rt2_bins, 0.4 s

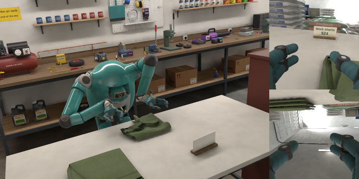R 501 -174 116, 99 -15 -7, 15 99 -1, 55, tips 0 -37 146, 12 35 147, -12 36 147. L 500 169 111, 98 21 -8, 21 -98 -1, 55, tips 0 37 146, 12 -36 147, -12 -36 147. Base. Camera 1818 -615 781, -86 39 -33, 43 90 -8

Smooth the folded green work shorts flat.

0 139 133 135 130 161 135 155 128 129 128 128 126 128 128 126 128 140 123 134 125 159 120 158 128 123 128 128 131 128 128 131 128 128 128 128
